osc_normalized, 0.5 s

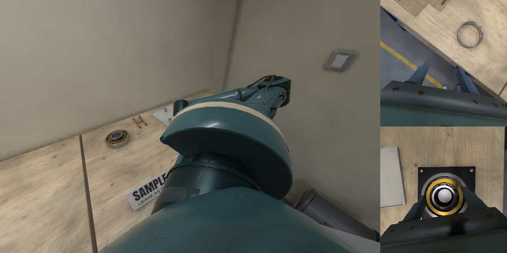R 168 -536 59, -16 -39 -91, -92 39 0, 86. L 454 257 149, 43 -9 -90, -18 -98 1, 68. Base. Head -73 40. Camera 54 -82 500, 23 -74 -64, -96 -29 0

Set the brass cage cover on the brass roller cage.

[0.000, -0.001, 0.004, 0.000, 0.000, 0.000, -0.84, 0.000, 0.000, 0.000, 0.000, 0.000, 0.000, -0.24, 0.000, 0.000, 0.000, 0.000, 0.000]
